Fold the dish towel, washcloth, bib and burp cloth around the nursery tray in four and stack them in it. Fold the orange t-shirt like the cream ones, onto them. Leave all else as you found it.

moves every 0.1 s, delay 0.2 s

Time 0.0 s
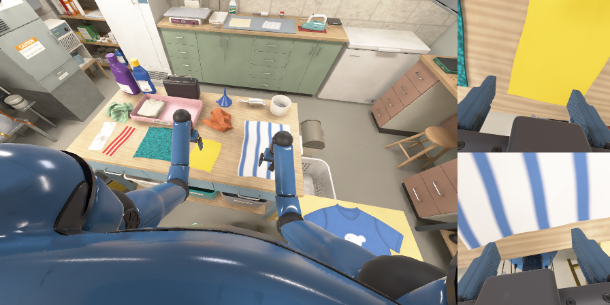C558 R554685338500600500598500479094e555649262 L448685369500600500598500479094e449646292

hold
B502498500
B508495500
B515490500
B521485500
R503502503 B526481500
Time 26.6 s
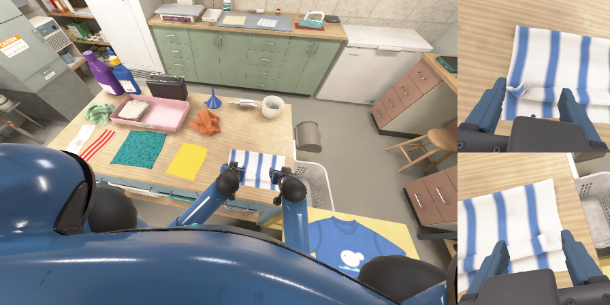C558 R559668325512581557598500479069e556655222 L509668330513581557598500479069e449655252

R499516518482500504500 L510516516482500504500
R499516515482500504503 L509516513482500504503
R499515511481500504500 L507515509482500504500
R499515508481500504503 L505515506482500504503
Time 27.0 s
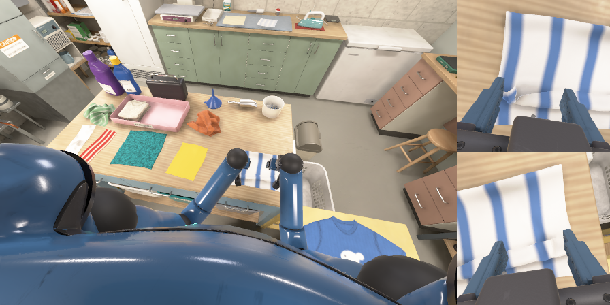C558 R558677334506595530598500479077e555654244 L514676339506595530598500479077e462653266

R499516504482500503500 L503516503482500504500
R499515500484500503500 L502515500483500503500
R499514499491500502500 L501514499490500502500
R500514499 L500514499
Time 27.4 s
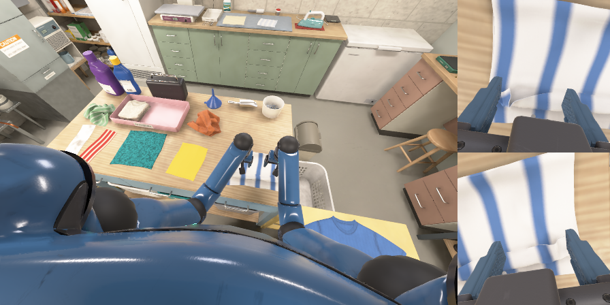C558 R558683336502600505598499479080e556650259 L516683340501600506598500479080e469649278

R500513499500500500500 L500513498
R499513499 L499513498
R499513499 L499513500
R500512500 L500512501
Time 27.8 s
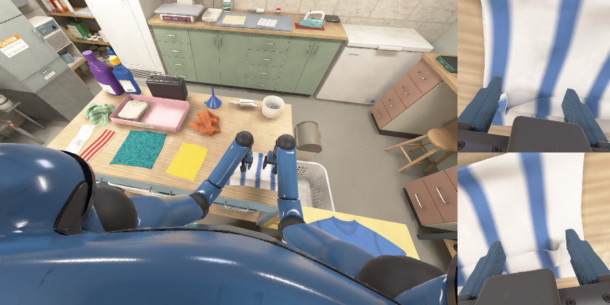C558 R558689337501600500598499479080e556650259 L516689340500600500598500479080e469649278

R501510501 L500510500
R500508500 L500508500
R500504500 L500504500
R500501499 L500501499
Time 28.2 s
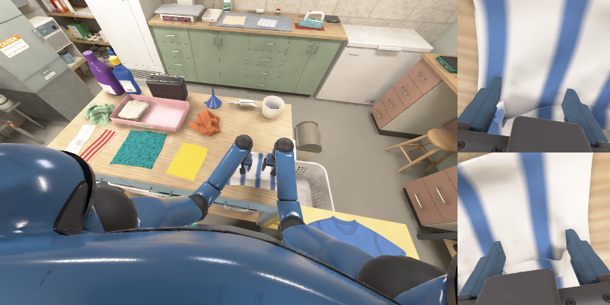C558 R558694336501600500598499479080e556651258 L516694340500600500598500479080e468650277

hold
hold
R499499498 L500499499
R499499496 L499499496
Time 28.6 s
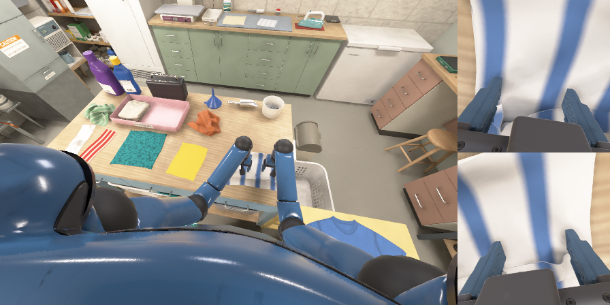C558 R558695336501600500598499479080e556651258 L516695340500600500598500479080e468650277

R499500494501500500500 L499500494
R498500493 L499500493501500500500
R498500492 L498499492
R498499492 L498500491
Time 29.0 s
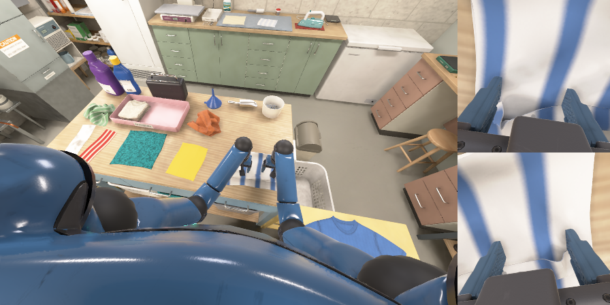C558 R557695334501600501598500479080e556652255 L515695338500600501598500479080e467651275

R498499491501500500500 L498500491
R498500491 L498500491501500499500
R498500491 L498500491
R498500490501500500500 L498500491501500500500
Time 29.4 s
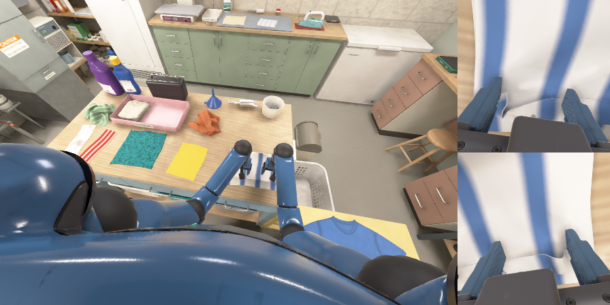C558 R557695330501600502598500479080e556653251 L515695335500600502598500479080e465652271

R498500491 L498500491
R498499492 L498499491
R499500492 L498500492501500500500
R499500493501500499500 L498500493
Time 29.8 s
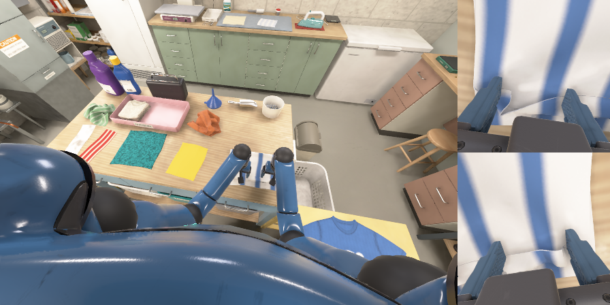C558 R556695327501600503598500479080e555654247 L514695331501600503598500479080e463653268

R498500494 L499500494
R498500495 L499500495
L499500497
R500500499
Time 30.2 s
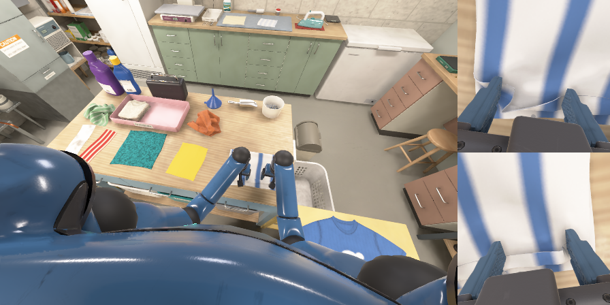C558 R555695324501600504598499479080e555654243 L513695328501600504598500479080e462653266

hold
hold
R500499497 L499500497
R499499494 L499500494
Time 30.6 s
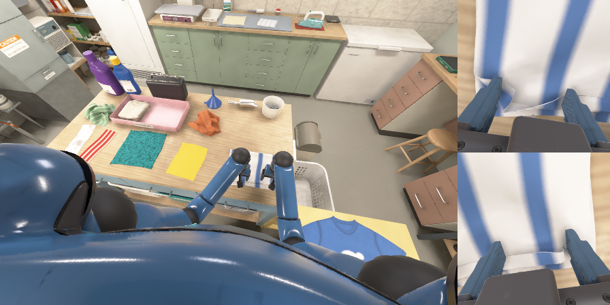C558 R555695323501600504598499479080e555654243 L513695327501600504598500479080e461653266

R498500492 L499500492
R498500491 L498500492
R498500491 L498500491501500500500
R498500490501500500500 L498500490
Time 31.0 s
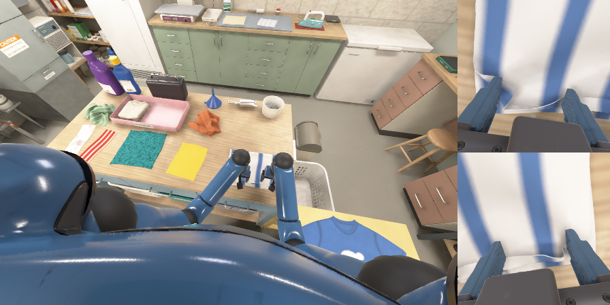C558 R555695321501600504598499479080e555655240 L513695325501600504598500479080e460654264

R498500489 L498499490
R498500490 L498499490
R498500490 L498500491
R498500491 L498500492
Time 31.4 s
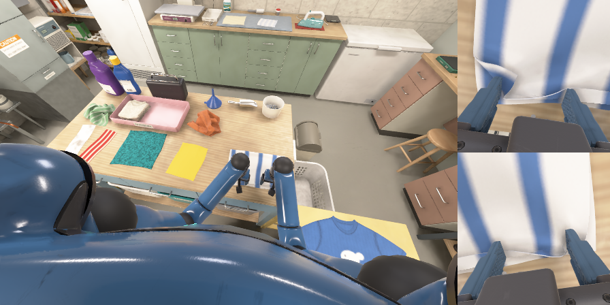C558 R554695316502600505598500479080e555655235 L512695320501600505598500479080e457654260

R498500492 L498500493
R498499494 L499499494
R499495495 L499495495
R499490495 L499490495
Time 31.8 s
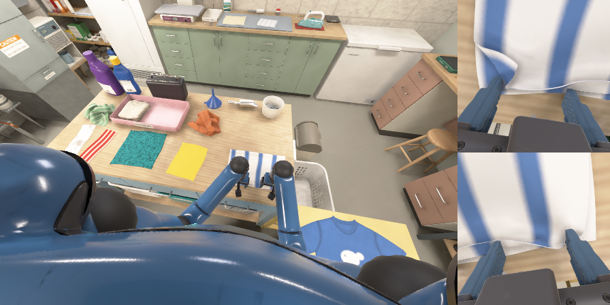C558 R553695312502600505598499479080e555655232 L511695317501600505598500479080e456655258

R499486495 L499487495
R499485495 L499485495
R499486496 L499486495
R499489496 L499489496
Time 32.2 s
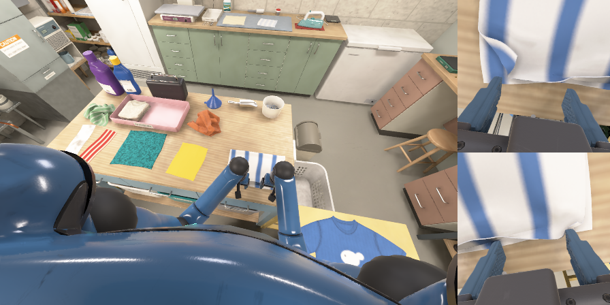C558 R552690310501600505598500479080e555655231 L510690315501600505598500479080e455655258

R499494498 L499494498
L500498500
hold
hold
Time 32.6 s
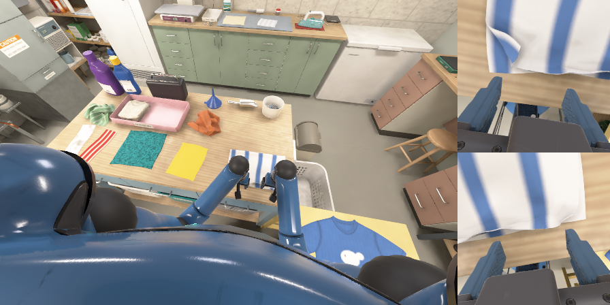C558 R552686309501600505598500479080e555655231 L510686313501600505598500479080e456655258

hold
hold
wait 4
R503498506501500500489 L502499507501500499489
R506497512501500500473 L504499515501500499473
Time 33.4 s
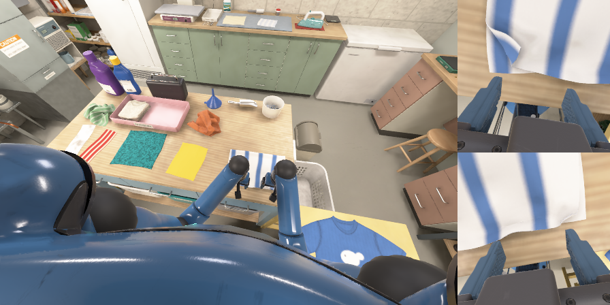C558 R552686309501600505598500479080e555655231 L510686314501600505598500479080e456655258

R508497516 L505499520
R509498518501500500463 L505500522501499500460
R509498519 L505500522501500500460
R508498517501500499472 L504499520501500500460
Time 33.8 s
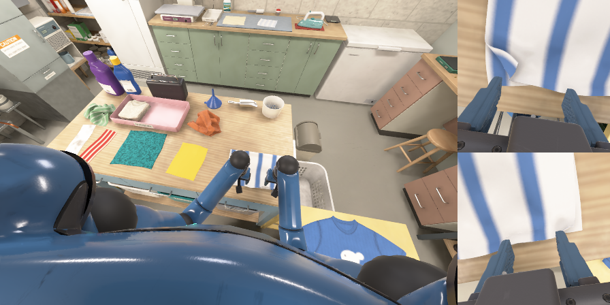C558 R555685316501600506598500479042e555655237 L512686322502600506598500479069e460654263

R506498514 L503499516502500500460
R505500512501500500492 L503500513502500500472
R503503509 L502503510
R502508507 L502506508
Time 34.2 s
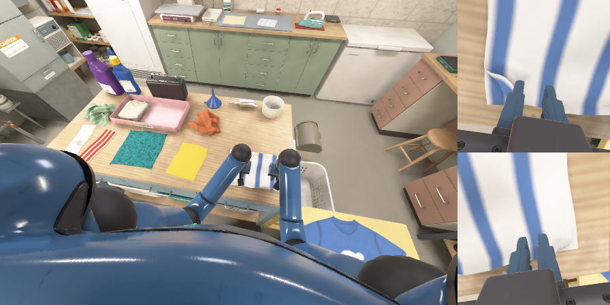C558 R559685323502600507598500479012e556654243 L514686330502600508598500479012e463653267

R501513506 L501512506
R501517504 L501515504
R500517502 L500515502
R500515500 L499513500
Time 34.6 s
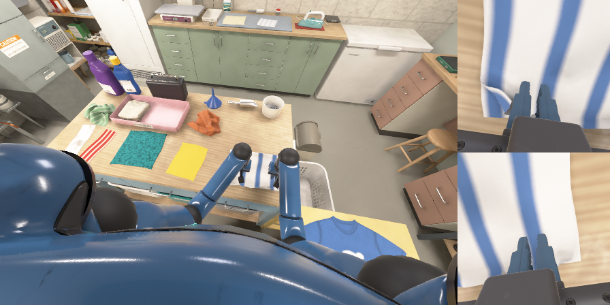C558 R559692325502600507598500479012e556654244 L514692332501600508598500479012e463653268

R502509497 L497507498
R504502494 L493502497
R505499491 L491500496
R506500490 L489500495
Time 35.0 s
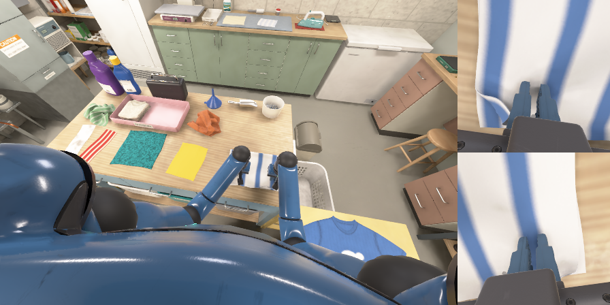C558 R560695324502600507598500479012e556654242 L512695332502600508598500479012e462653267

R507500489 L487500494
R508500488 L487500494
R508500488 L486500494
R508500488 L485499494
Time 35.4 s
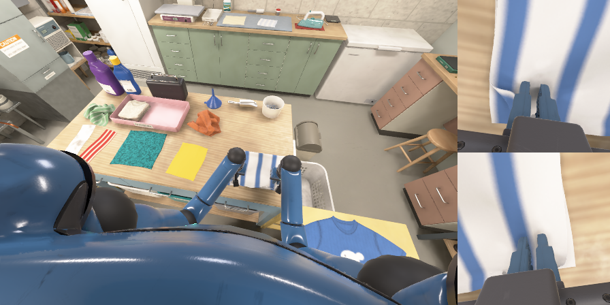C558 R563695319502600507598500479012e556655237 L507695329502600508598500479012e458654263

R508500487 L485500493
R509499486 L485500493
R509499486 L484500492
R509500486 L484500493
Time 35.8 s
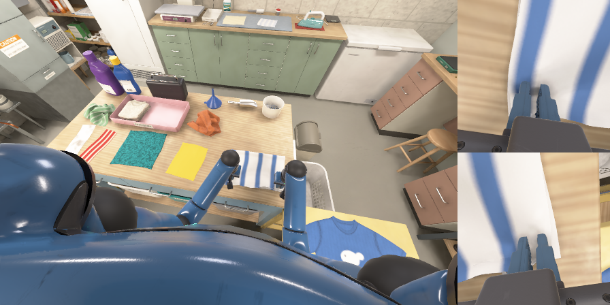C558 R567695314502600507598500479012e556655232 L501695326502600508598500479012e454655258

R509500487 L485500493
R508500487 L485500493
R508500488 L485500494
R508500488 L486500494
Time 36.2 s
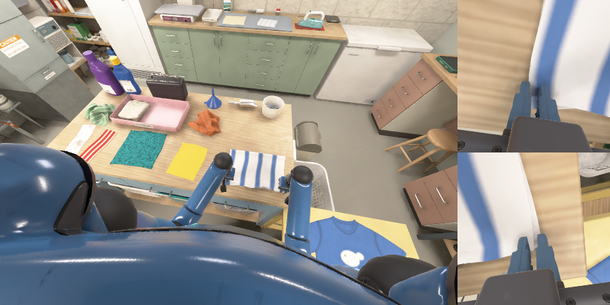C558 R571695307502600507598500479012e555655227 L493695323502600508598500479012e450655253

R507500489 L488500495
R506500490 L489500495
R506500492 L490500495
R505499493500500500504 L491500496500500500504
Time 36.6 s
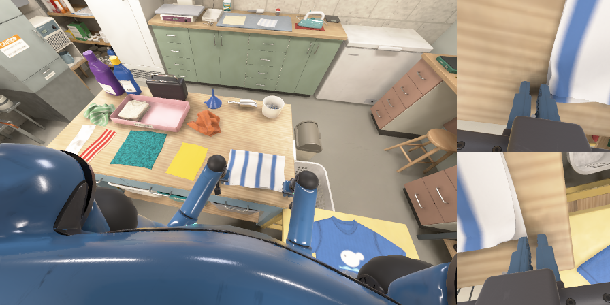C558 R574695302502600507598500479012e554655223 L488695321502600508598500479012e448655249

R503496495501500499500 L493496498
R500492498501500499509 L493492500501500500509
R499489499501500500500 L492489501
R500487499501500500505 L491487501501500500514
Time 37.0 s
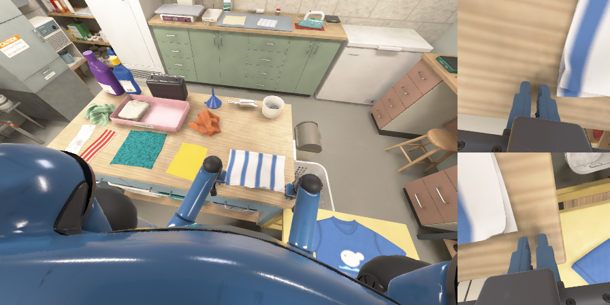C558 R575693301502600508598499479021e553655221 L485693320502600509598500479012e447655247

R500487498501500500500 L490487500502500500500
R500487498502500500504 L490487500502500500504
R499488499 L491488500
R499491499501500499500 L493491500501500500500
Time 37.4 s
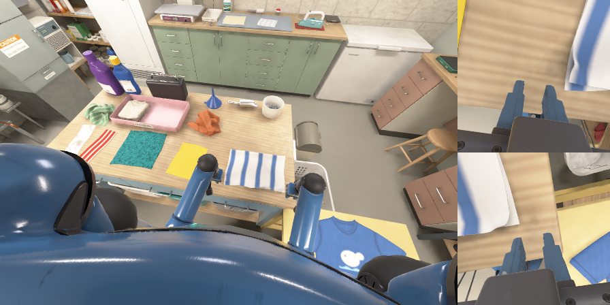C558 R575687300502599511598500479030e553655221 L480687320502599511598500479030e446655245

R500495500 L496495500
hold
hold
hold
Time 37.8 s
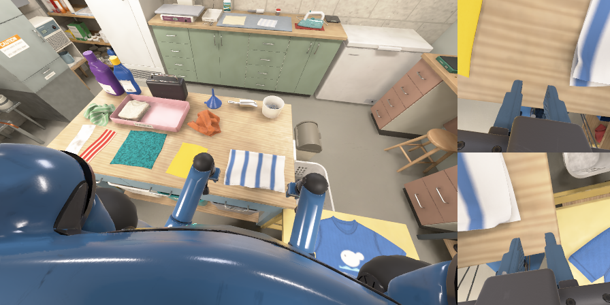C558 R575685300503599512598499479030e553655221 L478685320502599512598500479030e446655244

B500503500
B499512500
R499499500 B499525500
B499536500
B499543501
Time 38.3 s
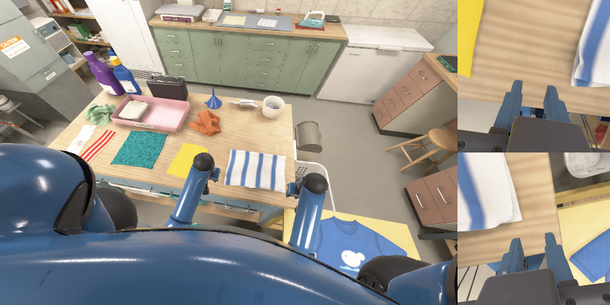C558 R574685300502599512598500479030e550655221 L477685320502599512598501479030e444655245

B499546501
B499545500
B499540500
B499531500
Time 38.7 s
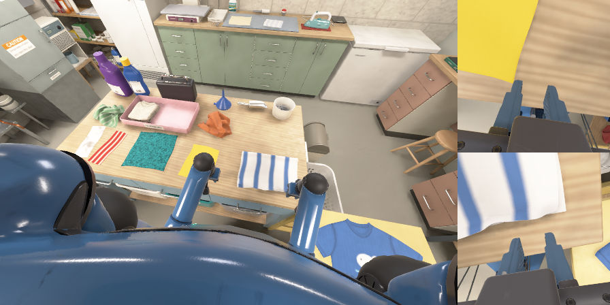C558 R576685300503599512598499479030e555655220 L479685320503599512598500479030e448655244

B499519500
hold
hold
hold
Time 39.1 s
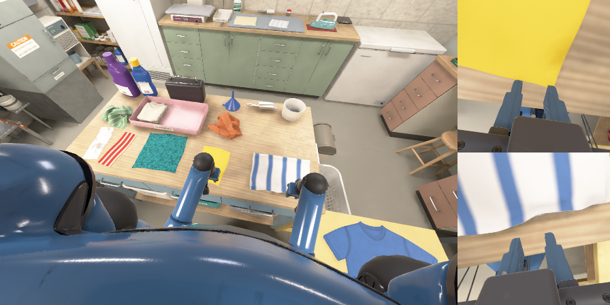C558 R576685300504599512598499479030e555655221 L479685320503599512598500479030e448655244

hold
hold
hold
hold
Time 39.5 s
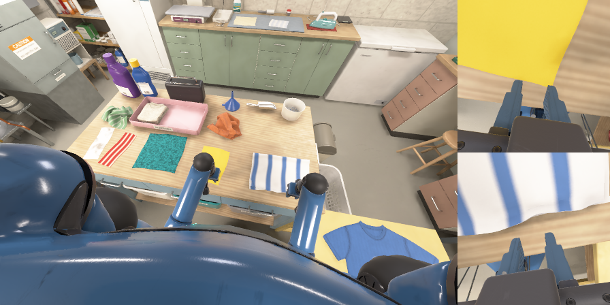C558 R575685300503599512598500479030e552655221 L478685320502599512598500479030e445655245

hold
hold
hold
R496498501501500500503 L507498505
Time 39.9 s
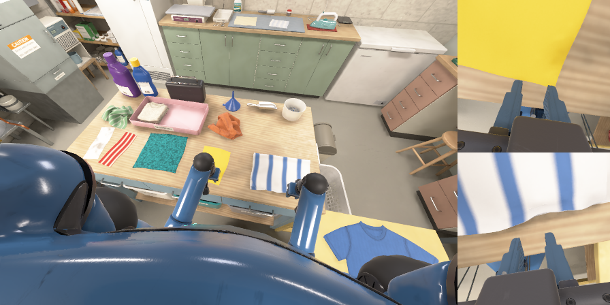C558 R575685300503599512598499479030e553655221 L478685320502599512598500479030e447655245

R490497503503500499505 L513496511499500500504
R488496504504500499500 L516495514
R488496504505500500507 L519495515499500500506
R487497505505500499500 L523495516499500500500
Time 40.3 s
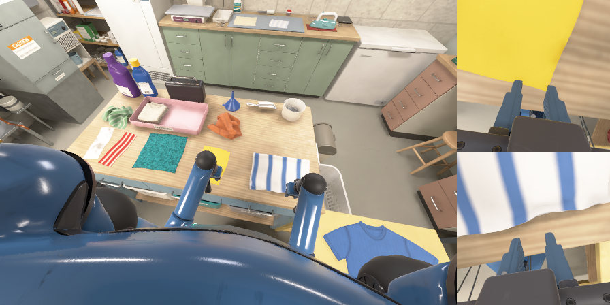C558 R573684301504599515598499479035e553654219 L482684323502599511598500479030e449655251

R485497505505500499504 L525495517499500500504
R485497505506500499500 L526495518498500500500
R484498506506500499504 L527496519498500500503
R483498507507500499500 L529497519499500500500
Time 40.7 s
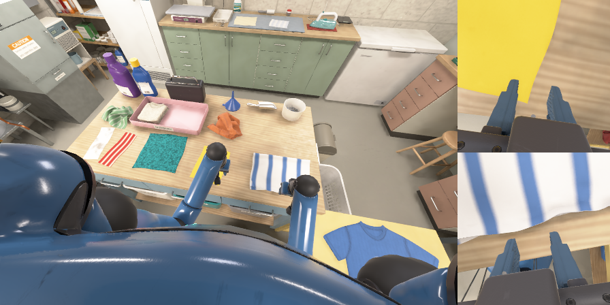C558 R566683303505597522598499479042e554654215 L492682331502600509598500479039e456654263

R483498507507500499504 L530497519499500500503
R483498507507500499500 L530497518499500500500
R483499507507500499500 L531498518498500500503
R483500507506500499500 L531499518
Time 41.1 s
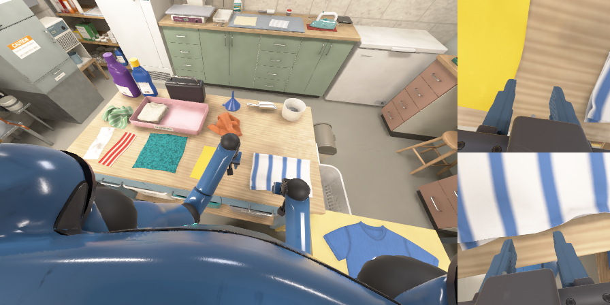C558 R559682306507594532598499479049e556653211 L506681339501600507598500479045e465651275

R483501508506500499500 L531499517499500500500
R484502509506500500500 L531500516499500500500
R485503509506500500503 L531501515499500500504
R486504510505500499500 L530504514499500500500
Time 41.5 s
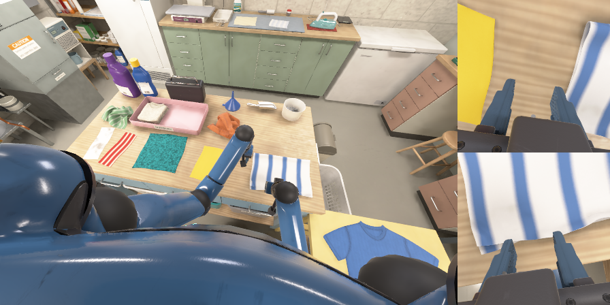C558 R551682309509591541598500479049e559653210 L520680347500600504598501479048e475646285

R487505510505500499504 L529507513499500500500
R488506511505500499500 L527510512499500499500
R489507510505499499500 L525511511499500499500
R489507509504499499500 L523511509
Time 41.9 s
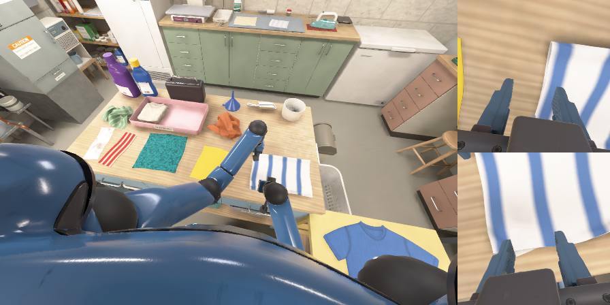C558 R544685315511586549598500478053e561653212 L534684354500600502598500479052e483639293

R490506509504500500500 L522511507499500500503
R492505508503500500500 L519510506
R494504506503500499500 L516508506
R496502504502500500500 L509505503
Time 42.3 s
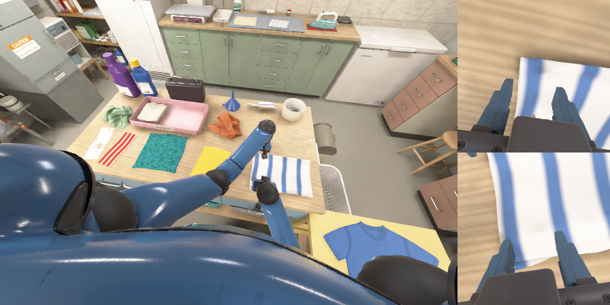C558 R540688318512584554598500479053e562653214 L544689358500600500598500479052e491632298

hold
hold
hold
hold
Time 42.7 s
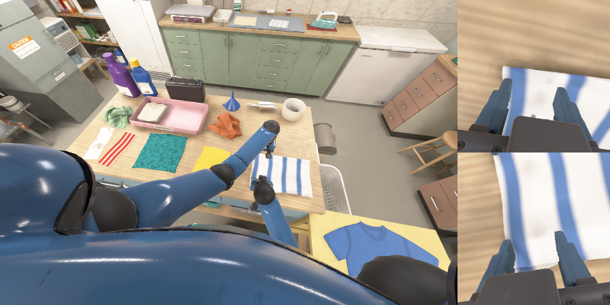C558 R539688320512583555598500479053e562653214 L546690358500600500598500479055e492630299

hold
R500503500 L501503500
R500505500 L501505500
R500507500 L500506499
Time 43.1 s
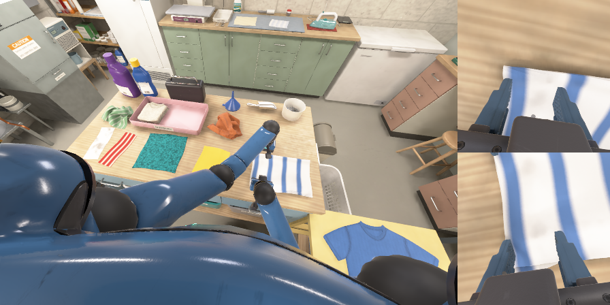C558 R539689320512583555598500479053e562653214 L546691358500600500598500479055e492630299

R500508499 L500507499
R500508499 L500508499
R500507500 L501508499
R500507500 L501507499
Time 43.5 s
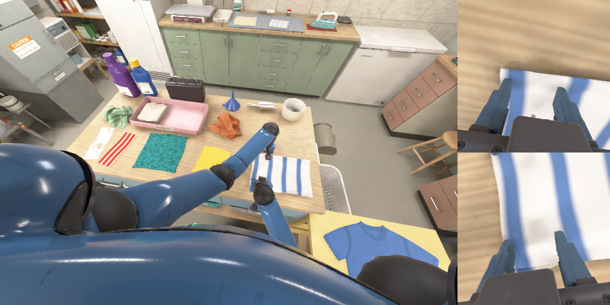C558 R539693319512583555598500479053e562653214 L547695358500600500598500479055e493630299

R500506500 L500506500
hold
hold
L500502500
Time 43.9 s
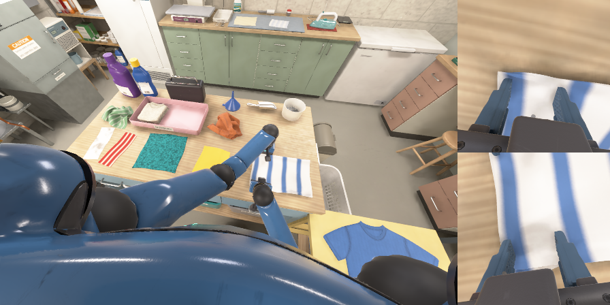C558 R539694320512582555598500479053e562653214 L547696358500600500598500479055e493629300

hold
hold
R500501500500500500494 L500502500500501500492
hold
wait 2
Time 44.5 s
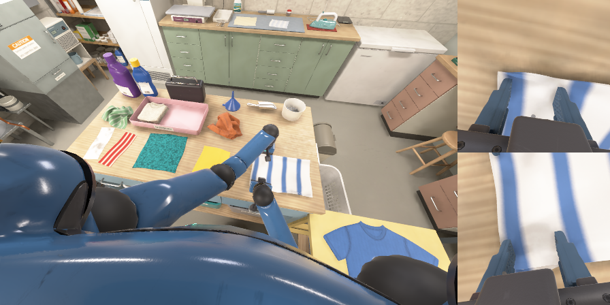C558 R539694320512582556598500479054e562653213 L547696358500600501598500479055e493629300

hold
hold
R500501500499500500492 L499502500499499500493
hold
